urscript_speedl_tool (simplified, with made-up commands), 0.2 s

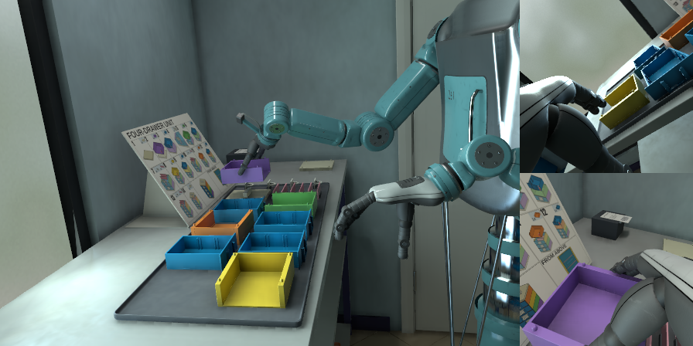R -67 275 1231, -56 82 12, 22 0 98, 96, tips 15 -14 122, 22 113 120, 4 112 123. L 164 301 675, -42 91 1, 91 42 -2, 96, tips 15 12 123, 21 -106 124, 4 -106 125. Base. Camera 1184, -2 23 97, 100 9 0

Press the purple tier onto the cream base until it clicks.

right: speedl(in_tool([0.000, 0.000, 0.000, 0.00, 0.00, 0.00]), a=5)
right: rq_move(0)
right: set_thumb([0.000, 0.000, 0.000])
right: set_index([0.000, 0.000, 0.000])
right: set_middle([0.000, 0.000, 0.000])
left: speedl(in_tool([0.000, 0.000, 0.000, 0.00, 0.00, 0.00]), a=5)
left: rq_move(0)
left: set_thumb([0.000, 0.000, 0.000])
left: set_index([0.000, 0.000, 0.000])
left: set_middle([0.000, 0.000, 0.000])
set_base([-0.037, -0.176, 0.00])
